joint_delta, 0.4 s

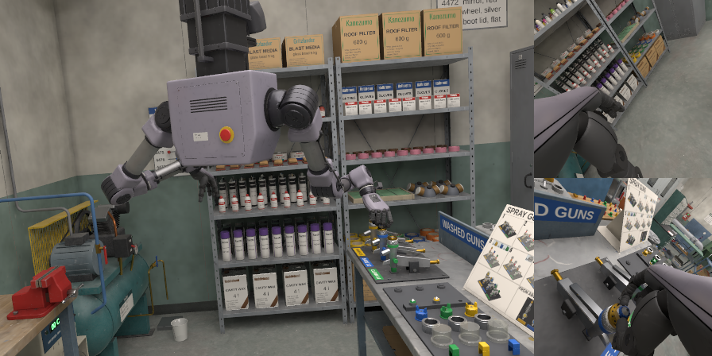R joints 37 -2 50 -28 -111 130, 521 -342 140, 2 2 -100, -69 -73 -2, 6, tips 15 31 108, 22 60 109, 5 45 63, -12 43 56, -28 41 51. L joints -15 48 137 28 -76 34, 401 362 283, 0 0 -100, -100 0 0, 96, tips 15 12 123, 26 -105 124, 5 -106 125, -16 -106 122, -40 -102 103. Torso joints 654. Base. Camera -1134 -683 583, 89 44 -13, 43 -90 -8

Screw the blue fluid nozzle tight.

R489497519483508466501t500499500i500501500m500500500r500500500l500499501 B500500500
